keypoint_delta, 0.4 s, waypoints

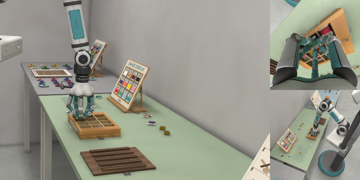R -212 472 1591, 0 100 0, 93 0 36, 33, tips 0 -26 145, 22 -7 147, 13 19 145, -14 19 145, -23 -8 146. Base. Camera 1394, 1 21 98, 100 -6 0

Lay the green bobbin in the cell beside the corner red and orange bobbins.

R500505501504501502496501498t500499500i495502498m500499499r501497499l504501498
